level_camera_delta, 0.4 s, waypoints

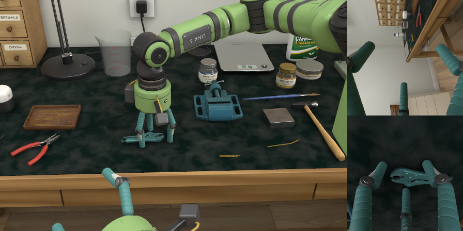R -49 589 791, 0 100 0, -69 0 -73, 66. L -114 433 407, -53 19 83, 53 83 15, 102. Camera 601, 0 56 83, 100 0 0

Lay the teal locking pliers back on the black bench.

R501465500502500504536 L500500500500500500501
